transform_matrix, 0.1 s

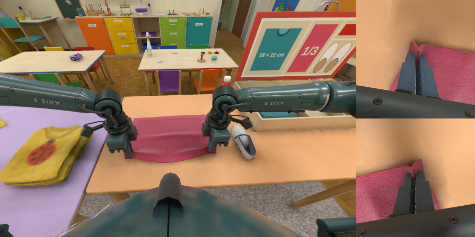R 369 -142 28, -8 0 -100, -100 -1 8, 4. L 362 160 28, -9 -1 -100, 100 1 -9, 4. Base. Head -3 45. Camera 110 -4 445, 70 -4 -71, -5 -100 0
right matrix: 0.009 -0.996 -0.083 0.369 -1.000 -0.010 0.005 -0.142 -0.006 0.083 -0.997 0.028; gripper: 0.004
left matrix: -0.014 0.996 -0.090 0.362 1.000 0.013 -0.008 0.160 -0.007 -0.090 -0.996 0.028; gripper: 0.004
base: 0.000 0.000 0.000
head: -0.051 0.787

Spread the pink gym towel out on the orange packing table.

right matrix: 0.009 -0.997 -0.075 0.369 -1.000 -0.009 0.005 -0.142 -0.005 0.075 -0.997 0.026; gripper: 0.000
left matrix: -0.005 0.997 -0.081 0.361 1.000 0.004 -0.008 0.160 -0.008 -0.081 -0.997 0.026; gripper: 0.000
head: -0.049 0.787
